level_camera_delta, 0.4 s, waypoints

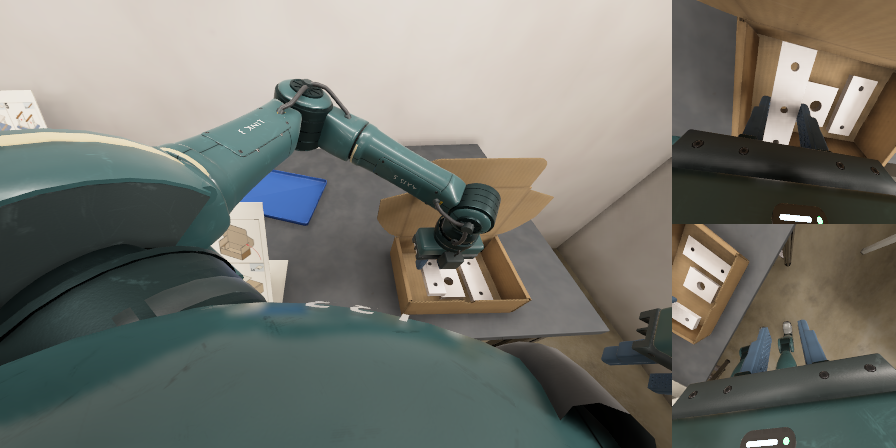R 369 346 51, 12 98 13, 77 -1 -64, 36. L 209 484 277, 0 99 12, 100 -1 1, 35. Base. Head 39 51. Camera 571, 0 78 63, 100 0 0

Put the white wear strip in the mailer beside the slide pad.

R500500500 L500556506500502500465 B500500500
